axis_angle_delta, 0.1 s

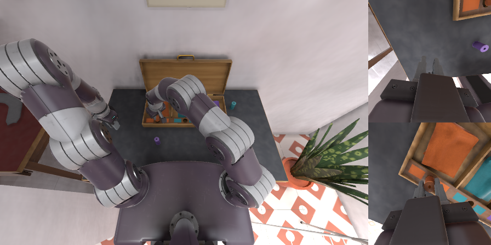R 457 165 881, 17 15 -97, 67 -74 0, 27. L 351 355 952, -1 0 -100, -35 -94 0, 19. Base. Head 0 60. Camera 9 2 1577, 50 0 -87, 0 -100 0

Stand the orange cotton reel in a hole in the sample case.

right position: 0.0 -0.1 -0.5; gripper: 0.0
left rotation: 1.00 0.01 -0.02 0.1
head: -0.1 -0.1
